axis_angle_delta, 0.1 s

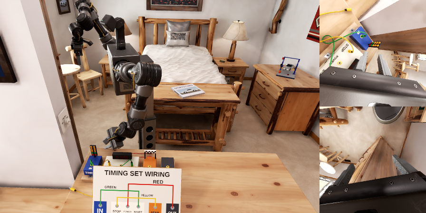R 333 -94 1380, 5 -28 -96, 13 95 -27, 110. L 242 495 1058, 53 -48 -70, 12 -77 62, 30. Base. Camera 232 1375 1796, -28 -82 -51, -95 31 2

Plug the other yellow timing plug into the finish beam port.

right position: -0.1 0.2 0.0; rotation: -0.88 -0.47 0.04 0.1
left position: -0.2 0.2 0.0; rotation: -0.61 -0.78 0.15 0.1
base: 0.0 0.0 4.8
